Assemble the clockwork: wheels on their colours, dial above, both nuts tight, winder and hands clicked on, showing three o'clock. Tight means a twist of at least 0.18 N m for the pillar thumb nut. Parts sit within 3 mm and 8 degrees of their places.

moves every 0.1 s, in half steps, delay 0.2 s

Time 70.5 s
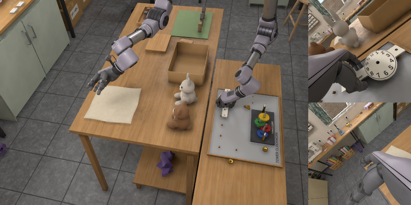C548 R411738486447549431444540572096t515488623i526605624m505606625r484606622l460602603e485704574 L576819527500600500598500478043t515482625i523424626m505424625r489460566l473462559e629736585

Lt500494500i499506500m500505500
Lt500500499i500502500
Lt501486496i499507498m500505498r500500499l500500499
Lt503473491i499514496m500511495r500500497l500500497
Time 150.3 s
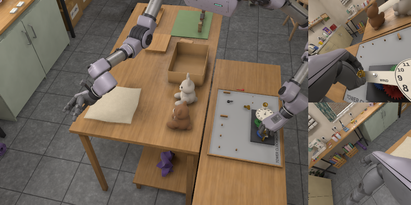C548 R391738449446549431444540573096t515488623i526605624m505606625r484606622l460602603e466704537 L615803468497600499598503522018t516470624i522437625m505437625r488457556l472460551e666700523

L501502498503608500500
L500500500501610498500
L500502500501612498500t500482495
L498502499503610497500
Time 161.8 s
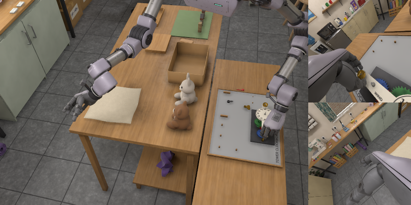C548 R391738449446549431444540573096t515488623i526605624m505606625r484606622l460602603e466704537 L615803468498600498554503584029t515475624i522431625m505431625r489460566l473462559e659709548

L497502500497422500500
L497500497498408499500
L498500496498394499500
L497500497500386500500
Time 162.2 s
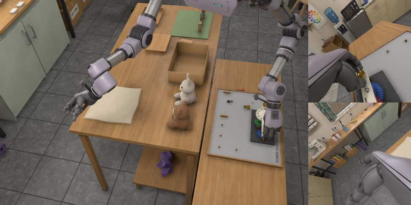C548 R391738449446549431444540573096t515488623i526605624m505606625r484606622l460602603e466704537 L615803468500600497497503600029t515475624i522431625m505431625r489460566l473462559e644719559

L498500499500386500500
L498500499501390498500
L498500499501388498500
L500500497501386498500
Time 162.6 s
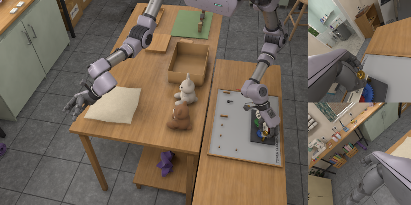C548 R391738449446549431444540573096t515488623i526605624m505606625r484606622l460602603e466704537 L615803467502600497424503565029t515475624i522430625m505431625r489460566l473462559e624731555

L500500497504386498500
L501500498504388498500
L501500498503400500500
L501498498503444500500
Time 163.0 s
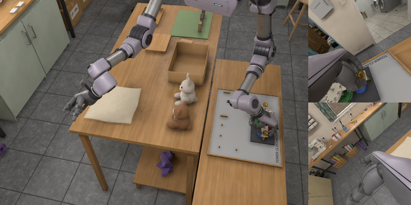C548 R391738449446549431444540573096t515488623i526605624m505606625r484606622l460602603e466704537 L614803467503600500401503487029t515475624i522430625m505431625r489460566l473462559e614736537

hold
hold
hold
Lt500499500i500502500m500501500
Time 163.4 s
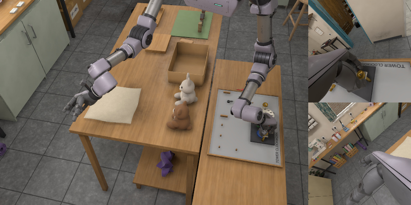C548 R391738449446549431444540573096t515488623i526605624m505606625r484606622l460602603e466704537 L615803467503600501411503454029t515475624i522430625m505431625r489460566l473462559e613736530

Lt500497500i500505500m500504500
hold
Lt500497501i500505500m500504501
Lt500497501m500504501
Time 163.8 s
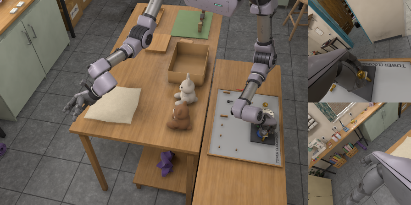C548 R391738449446549431444540573096t515488623i526605624m505606625r484606622l460602603e466704537 L615803467503600502411504454024t515473624i522434625m505434625r489460566l473462559e613736530

Lt500501500i500501500m500501500
Lt500494498i500503499m500503498r500500499l500500499
Lt501487496i499506498m500505497r500500497l500500497
L500502500500512500500t501483495i499508497m500507497
L499502502500552500500t501485495m500507497r500500497l500500498
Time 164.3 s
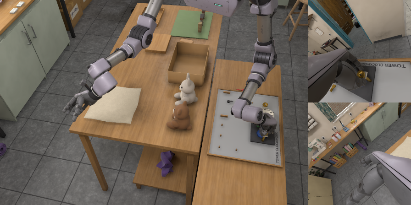C548 R391738449446549431444540573096t515488623i526605624m505606625r484606622l460602603e466704537 L615803467503600502411504454020t515471624i522436625m505436625r489460566l473462559e614736530

L499500502500590500500t501485496i499509498m500508497r500500497l500500498
L499500504500604500500l500500498
L500500503500606500500r500500497l500500498
L500500503499608502500l500499498
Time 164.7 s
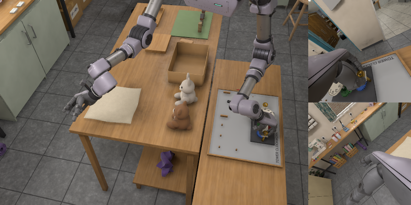C548 R391738449446549431444540573096t515488623i526605624m505606625r484606622l460602603e466704537 L614803467503600501400503497018t516470624i522437625m505436625r489460561l473462555e614736538

L502500504499608502500r500499497l500499498
L502500504499608502500
L503500503499606502500t500484495r500499498l500499498
L503500503499608502500
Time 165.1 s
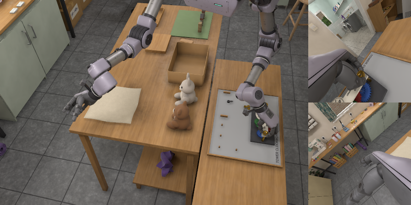C548 R391738449446549431444540573096t515488623i526605624m505606625r484606622l460602603e466704537 L614803467503600499428503569018t516470624i522438625m505437625r488459558l473461553e625731555

L503500503499606502500
L503500503500602503500r500499499l500499499
L504500501500594503500
L504500501499584502500
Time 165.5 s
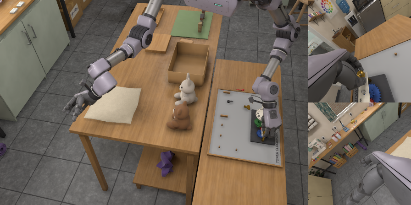C548 R391738449446549431444540573096t515488623i526605624m505606625r484606622l460602603e466704537 L614803468501600497498503600018t516470624i522438625m505437625r488458557l472460551e644719559

L506500500499570502500
L506500500500562500500
L504500498500560500500
L505500497503560500500
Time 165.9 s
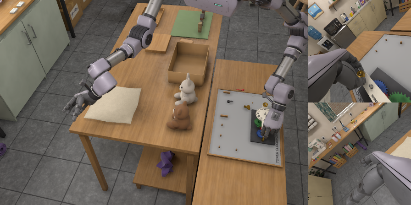C548 R391738449446549431444540573096t515488623i526605624m505606625r484606622l460602603e466704537 L614803468498600497554504584018t516470624i522437625m505437625r488457556l472460551e657711551

L505500497503562500500
L504500498502564501500t499485495
L504500498500570500500
L504500495500578500500
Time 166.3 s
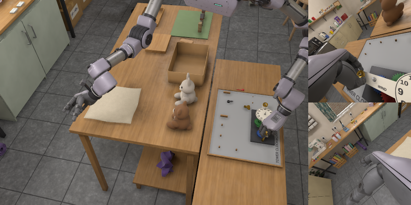C548 R391738449446549431444540573096t515488623i526605624m505606625r484606622l460602603e466704537 L615804468497600498588503547018t516470624i522437626m505437625r488457556l472460551e666701532

L502498494502586501500
L502498494503596500500
L501500496503604500500
L500500494502608501500
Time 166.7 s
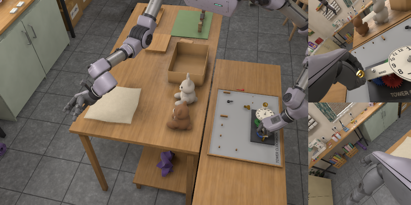C548 R391738449446549431444540573096t515488623i526605624m505606625r484606622l460602603e466704537 L615804468496600500600503496018t516469624i522437626m505436625r488457556l472460551e664701522

L500498494502608501500
L498498496501608498500
L497500495500608497500
L497500495501606498500
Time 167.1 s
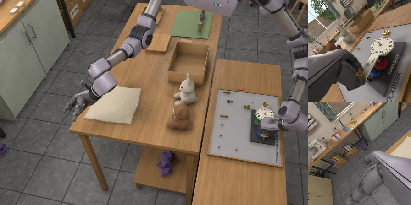C548 R391738449446549431444540573096t515488623i526605624m505606625r484606622l460602603e466704537 L615804468497600503559504420018t515470624i522437625m505436625r488457556l472460551e646718513

L495498496501588498500
L496498499501544498500
L496498499501514498500
hold
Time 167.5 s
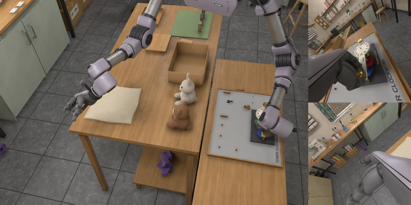C548 R391738449446549431444540573096t515488623i526605624m505606625r484606622l460602603e466704537 L615804468499600504505504400018t515470624i522437625m505436625r488457556l472460551e631727512

hold
L497500500500496500500t500492498i500504499m500505499
L497500500500492500500t500499500i500501500m500501500
L497498500500482500500t500501500i500499500m500499500
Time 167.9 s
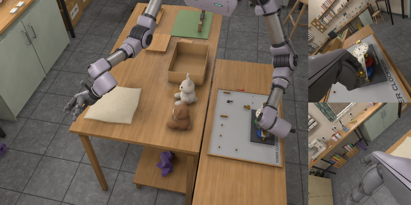C548 R391738449446549431444540573096t515488623i526605624m505606625r484606622l460602603e466704537 L615803468500600504504504400018t515470624i522437626m505436625r488457556l472460551e630727512

L498500499500468500500
L498500499500436500500t500500499i500499500m500499500
L500500500500404500500t500501500i500499500m500499500
L504498501500390500500t500504500i500497500m500496500
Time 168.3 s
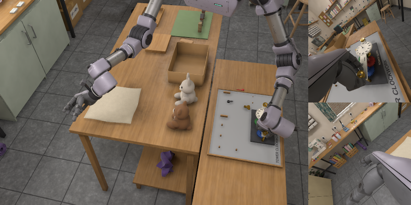C548 R391738449446549431444540573096t515488623i526605624m505606625r484606622l460602603e466704537 L615804468499600504532504405022t515472624i522435626m505435625r488457556l472460551e637723511

L502498501499388502500i500497499
L499498502499386502500t500501500
L500498503500388503500i500497500r500502505l500501504
L500500503499388502500t500500501i500498500r500503506
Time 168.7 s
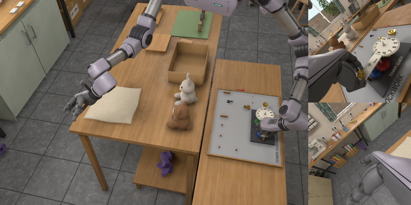C548 R391738449446549431444540573096t515488623i526605624m505606625r484606622l460602603e466704537 L615804468498600502591503459029t515475624i522432625m505431625r488457556l472460551e657709516

L502502501500392500500i500499500r500502506l500501504
L500500503499410502500t500501500r500500505l500501504
L499498502499426502500r500500504l500501504
L497500500497436500500l500501504
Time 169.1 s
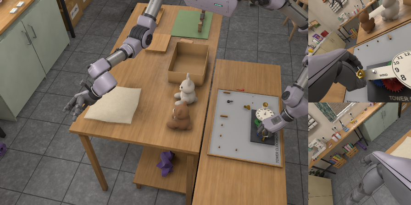C548 R391738449446549431444540573096t515488623i526605624m505606625r484606622l460602603e466704537 L615804468497600501596502527030t515475625i523430625m505431625r489460562l473461555e665701523

L497500500497438500500l500501502
L497500503497440500500
L499500502498440499500
L497500500498438499500
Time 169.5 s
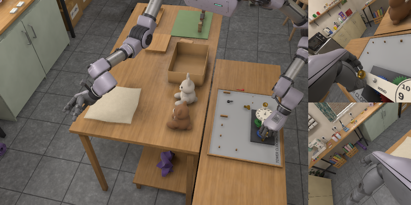C548 R391738449446549431444540573096t515488623i526605624m505606625r484606622l460602603e466704537 L615803468497600499569503572030t515476624i523430625m505431625r489460566l473462559e662706542

L496500499497436500500
L497500500497430500500
L497502500498428499500
L498502499498418499500
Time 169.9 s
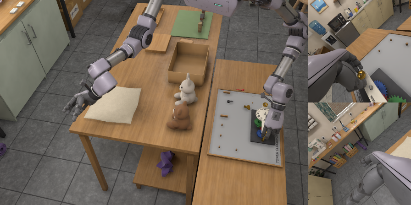C548 R391738449446549431444540573096t515488623i526605624m505606625r484606622l460602603e466704537 L615803468498600498534503594030t515476624i523430625m505431625r489460566l473462559e656712552

L497500497498402499500
L497500497500392497500
L497500497501388498500
L500500497500388500500
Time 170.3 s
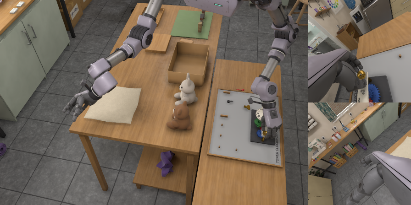C548 R391738449446549431444540573096t515488623i526605624m505606625r484606622l460602603e466704537 L615803468501600497469503595030t515476624i523430625m505431625r489460566l473462559e642721559

L501500498501390498500
L498500499501386498500
L497500497501386498500
L500500497504388498500
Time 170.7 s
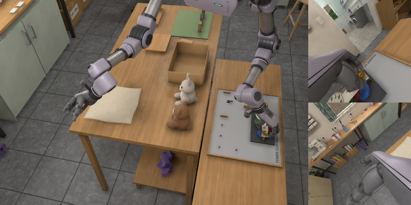C548 R391738449446549431444540573096t515488623i526605624m505606625r484606622l460602603e466704537 L615803467502600498409503541030t515476624i523430625m505431625r489460566l473462559e623732554

L501500498504386498500
L501500498503416500500
L501500498503462500500
hold
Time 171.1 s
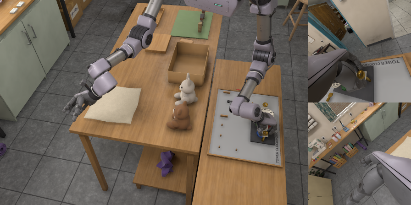C548 R391738449446549431444540573096t515488623i526605624m505606625r484606622l460602603e466704537 L614803467503600500408503462030t515476624i523430625m505431625r489460566l473462559e613736535

hold
L500498500m500501500
Lt500497500i500503500m500504500
Lt500496500i500504500m500505500
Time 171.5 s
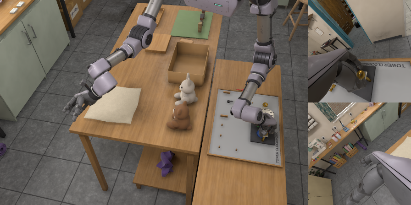C548 R391738449446549431444540573096t515488623i526605624m505606625r484606622l460602603e466704537 L615803467503600502411504454030t515476624i523430625m505431625r489460566l473462559e613736530

Lt500496500i500504500m500505500
Lt500496500i500505500m500504500
Lm500500499
Li500501500m500502499
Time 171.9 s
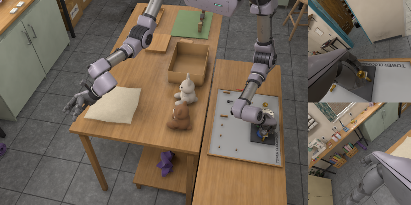C548 R391738449446549431444540573096t515488623i526605624m505606625r484606622l460602603e466704537 L615803467503600502411504454022t515472624i522435625m505436626r489460566l473462559e613736530

Lt501492498i500502499m500505498r500499498l500500498
Lt501489497i500504499m500507498r500500497
L500502500500528500500r500500497l500500497
L499502502500570500500t501489497i500506499m500508498r500500497
L500500503499596502500r500500497l500500498
L500500503499606502500t500488497i500506498m500508497r500500497l500500498
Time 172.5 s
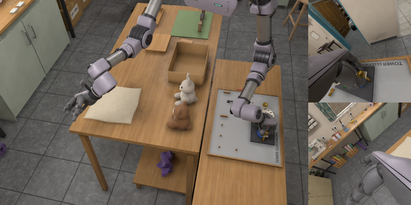C548 R391738449446549431444540573096t515488623i526605624m505606625r484606622l460602603e466704537 L615803467503600501403504476018t516470624i522436625m505437625r489460562l473462556e613736536

L500500503500606500500t500486496i500507498m500508497r500499497l500500498
L500500503500608500500t500483495m500508497r500499497l500499498
L500500503499608502500l500499498
L500500503499608502500t500484495r500499498l500499498
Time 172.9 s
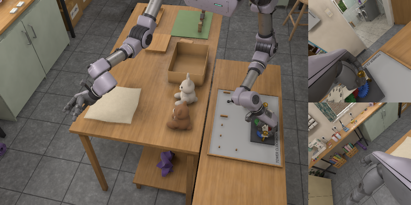C548 R391738449446549431444540573096t515488623i526605624m505606625r484606622l460602603e466704537 L614803467503600500410503543018t516470624i522437625m505438625r488459559l473462554e619734549

L502500501499608502500l500499498
L502500501499608502500
L503500503499604504500
L503500503500600503500
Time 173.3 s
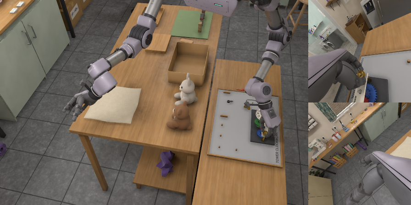C548 R391738449446549431444540573096t515488623i526605624m505606625r484606622l460602603e466704537 L614803468502600498468503595018t516470624i522437625m505437626r488458556l472461552e636724559

L503500500500594503500
L503500500500578503500
L503500500500564503500
L503500500500560500500
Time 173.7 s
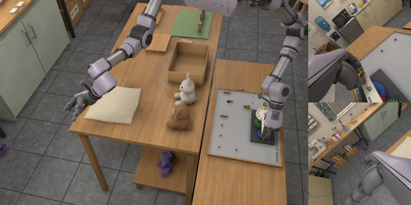C548 R391738449446549431444540573096t515488623i526605624m505606625r484606622l460602603e466704537 L615803468499600497543503590018t516470624i522437625m505437626r488458556l472461551e656712552

L503500500500562500500
L503500500502562501500
L503500500502562501500t499485495i499508497m500509496r500499499l500499499
L503500500503566500500
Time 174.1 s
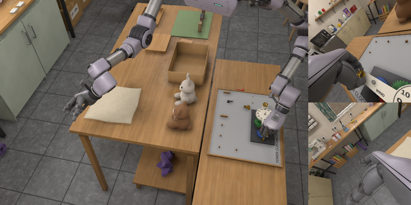C548 R391738449446549431444540573096t515488623i526605624m505606625r484606622l460602603e466704537 L615803468498600497574503567018t516470624i522436625m505437626r488458556l472461551e662706543

L501500498503574500500
L501500498502580501500
L501498498502590501500
L503498497502602501500
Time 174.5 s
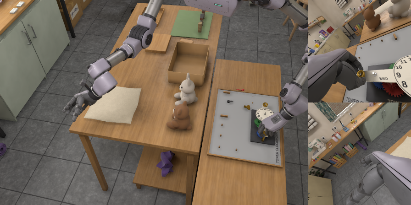C548 R391738449446549431444540573096t515488623i526605624m505606625r484606622l460602603e466704537 L615804468497600499599503515018t515470624i522437625m505437625r488457555l472460550e665701523

L500500497502606501500
L500500497503608500500
L500498497501608498500
L500498497501610498500
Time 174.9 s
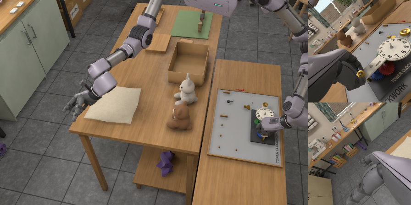C548 R391738449446549431444540573096t515488623i526605624m505606625r484606622l460602603e466704537 L615804468496600501587504451018t515470624i522437625m505437625r488457555l472460550e657709517

L500500497501610498500
L497500497501604498500
L497498497501570498500
L498498499503530497500
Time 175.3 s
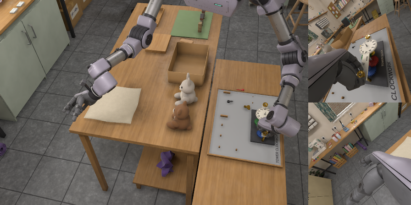C548 R391738449446549431444540573096t515488623i526605624m505606625r484606622l460602603e466704537 L615804468498600503526503403018t515470624i522437625m505437625r488457555l472460550e639722512

hold
hold
L500498500500496500500t500487496i500506498m500507497
L500498500500492500500t500495499i500502500m500503499
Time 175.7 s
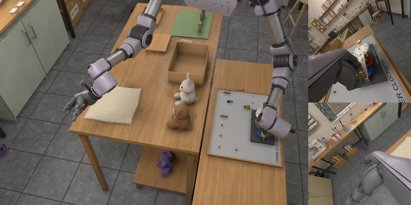C548 R391738449446549431444540573096t515488623i526605624m505606625r484606622l460602603e466704537 L615803468500600504504504400018t515470624i522437625m505437625r488457555l472460550e630727512

L500498500500482500500t500501500i500499500m500499500
L500500500500468500500
L500500500498436499500i500499500
L502500501500406500500t501500500m500499500
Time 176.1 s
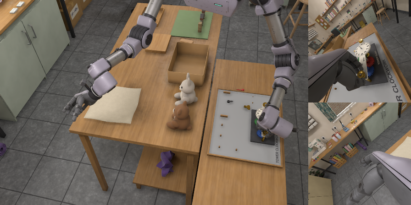C548 R391738449446549431444540573096t515488623i526605624m505606625r484606622l460602603e466704537 L615803468499600504518504402021t514472624i522435625m505436626r488457555l472460550e634725512

L504498501500390500500t500502500i500498500m500498500
L502498501500386500500t500503500i500497500m500497500
L499500502499388502500t500502500
L499500502499386502500m500498500r500501502l500501501
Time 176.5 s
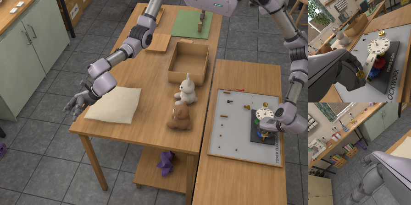C548 R391738449446549431444540573096t515488623i526605624m505606625r484606622l460602603e466704537 L615803468499600503573503432024t515473624i522434625m505434626r488457555l472460550e647717513

L500500503499386502500t500501500m500498500r500501505l500501504
L500500503499390502500i500499500r500501505l500501505
L500500503499406502500r500501505l500501505
L499500502499428502500r500501505l500501504
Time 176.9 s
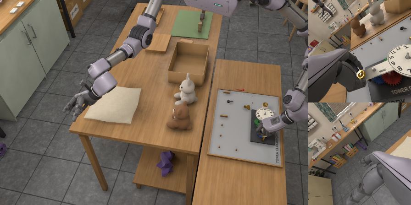C548 R391738449446549431444540573096t515488623i526605624m505606625r484606622l460602603e466704537 L615804468498600501600502509028t515475624i522432625m505431626r488458559l472461553e663703520

L497500500497438500500r500501505l500501504
L499500502497440500500
L499500502497440500500
L497500500497438500500
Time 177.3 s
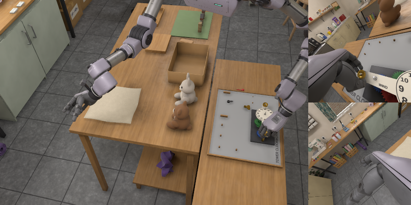C548 R391738449446549431444540573096t515488623i526605624m505606625r484606622l460602603e466704537 L615803468497600500581502559029t514475624i522431625m505431626r489459565l473462559e665702534

L496500502498438499500
L496500502498436499500
L496500499497432497500
L498502499498430499500
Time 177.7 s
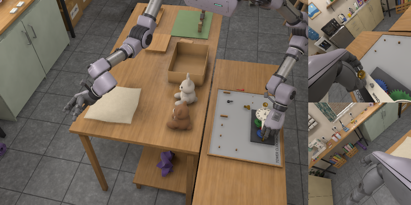C548 R391738449446549431444540573096t515488623i526605624m505606625r484606622l460602603e466704537 L615803468498600499540502591029t514475624i522431625m505431626r489460566l473462559e656711552

L498500499498418499500
L498500499498404499500
L496500499498394499500
L497500497500388500500
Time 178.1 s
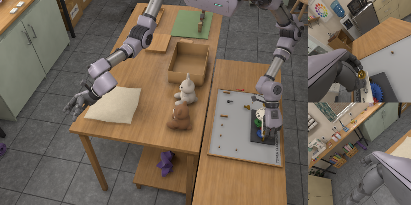C548 R391738449446549431444540573096t515488623i526605624m505606625r484606622l460602603e466704537 L615803468500600497481503598029t514475624i522431625m505431626r489460566l473462559e643720559

L498500496501388498500
L500500497501388498500
L498500499501388498500
L498500499503386497500
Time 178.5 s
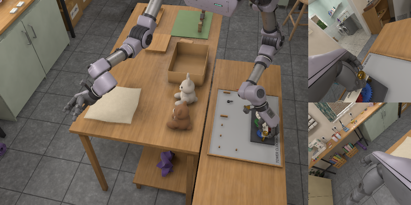C548 R391738449446549431444540573096t515488623i526605624m505606625r484606622l460602603e466704537 L615803467502600498415503553029t514475624i522431625m505431626r489460566l473462559e623732554

L500500497504388498500
L501500498503388500500
L501500498503412500500
L501498498504456498500
